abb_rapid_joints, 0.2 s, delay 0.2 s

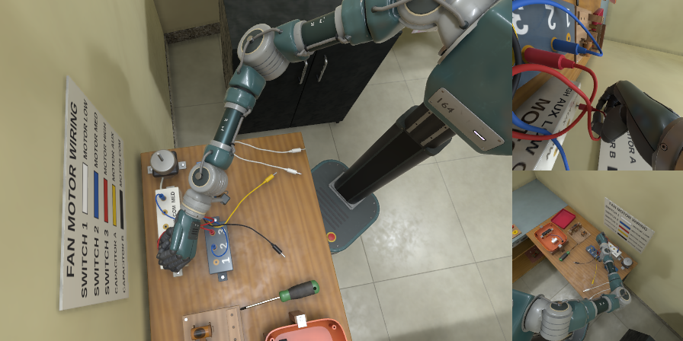R joints 34 41 -56 78 -17 -7 5, 691 -186 104, 85 -25 -46, 34 93 12, 0, tips 18 37 106, 19 56 107, 6 43 74, -10 40 66, -21 39 59. Torso joints 825. Base. Camera 578 -34 865, -25 -22 -94, -77 64 6
MoveAbsJ [34.2,40.8,-55.6,78.2,-17.3,-7.3,4.8], vmax, fine, tool0;
g_MoveTo 0.0;
Set_thumb [17.9,37.2,106.1];
Set_index [18.8,55.9,107.5];
Set_middle [6.5,43.2,74.3];
Set_ring [-9.7,40.3,65.9];
Set_little [-21.0,38.8,59.5];
Set_torso [824.9];
Set_base [0.0,0.0,0.0];

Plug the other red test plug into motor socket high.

MoveAbsJ [33.9,40.5,-55.3,77.7,-17.6,-6.9,4.7], vmax, fine, tool0;
Set_thumb [18.1,42.2,103.6];
Set_index [19.7,50.1,105.0];
Set_middle [6.5,43.2,69.0];
Set_ring [-9.7,40.3,60.7];
Set_little [-20.1,39.9,54.9];
Set_base [-0.2,0.0,0.0];
